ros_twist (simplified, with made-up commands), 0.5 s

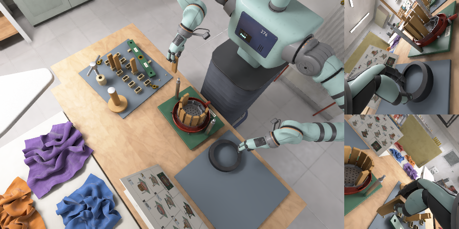R 399 -153 225, 0 -1 -100, 100 4 -1, 7, tips 12 29 104, 20 49 105, 5 50 104. L 401 325 91, 18 5 -98, -84 53 -12, 26, tips 12 -20 105, 20 -59 105, 5 -58 105. Base. Camera 800 266 952, -28 -28 -92, -77 64 4

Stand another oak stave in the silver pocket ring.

right_twist: {linear: {x: -0.006, y: 0.185, z: -0.026}, angular: {x: 0.00, y: 0.00, z: 1.17}}
right_gripper: {position: 0.000}
right_thumb: {thumb_x: 0.000, thumb_y: 0.000, thumb_z: 0.000}
right_index: {index_x: 0.000, index_y: 0.000, index_z: 0.000}
right_middle: {middle_x: 0.000, middle_y: 0.000, middle_z: 0.000}
left_twist: {linear: {x: 0.000, y: 0.000, z: 0.000}, angular: {x: 0.00, y: 0.00, z: 0.00}}
left_gripper: {position: 0.027}
left_thumb: {thumb_x: 0.000, thumb_y: 0.000, thumb_z: 0.000}
left_index: {index_x: 0.000, index_y: 0.000, index_z: 0.000}
left_middle: {middle_x: 0.000, middle_y: 0.000, middle_z: 0.000}
cmd_vel: {linear: {x: 0.000, y: 0.000}, angular: {z: 0.000}}
